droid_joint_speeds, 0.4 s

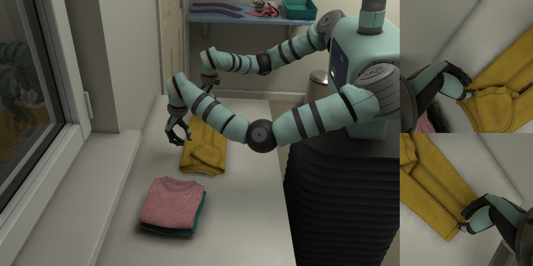R joints 52 27 -31 91 97 -139 98, 491 -126 854, -53 -1 -85, 85 0 -53, 16, tips 13 25 104, 17 54 105, 3 54 105. L joints 65 16 -26 62 82 -128 80, 571 92 865, -54 0 -84, -84 0 54, 16, tips 13 -25 105, 18 -54 105, 3 -54 105. Torso joints 231. Base. Camera 450 1002 1542, 6 -81 -58, -100 -8 1

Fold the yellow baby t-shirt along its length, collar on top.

[-0.17, 0.10, 0.11, 0.60, -0.43, 0.10, 0.00, 0.79, 0.000, 0.000, 0.000, 0.000, 0.000, 0.000, 0.000, 0.000, 0.000, -0.26, 0.22, -0.03, 0.86, -0.27, 0.08, 0.17, 0.80, 0.000, 0.000, 0.000, 0.000, 0.000, 0.000, 0.000, 0.000, 0.000, -0.001, 0.000, 0.000, 0.000]
